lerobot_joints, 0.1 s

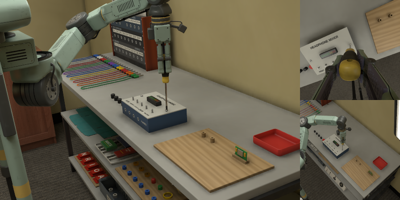R joints -47 109 67 104 65 106 -39, 654 -73 228, 0 0 -100, -44 -90 0, 30. Torso joints 609. Base. Camera -8 -1182 576, 44 83 -34, 86 -50 -8
{"j1.pos": -46.7, "j2.pos": 109.0, "j3.pos": 66.9, "j4.pos": 103.9, "j5.pos": 64.9, "j6.pos": 106.3, "j7.pos": -38.8, "grip.pos": 25, "t1.pos": 609.2, "forward.pos": 0.0, "left.pos": 0.0, "turn_left.pos": 0.0}

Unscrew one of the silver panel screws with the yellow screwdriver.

{"j1.pos": -46.4, "j2.pos": 108.8, "j3.pos": 66.8, "j4.pos": 103.8, "j5.pos": 65.0, "j6.pos": 106.6, "j7.pos": -10.5, "grip.pos": 16, "t1.pos": 609.5, "forward.pos": 0.0, "left.pos": 0.0, "turn_left.pos": 0.0}
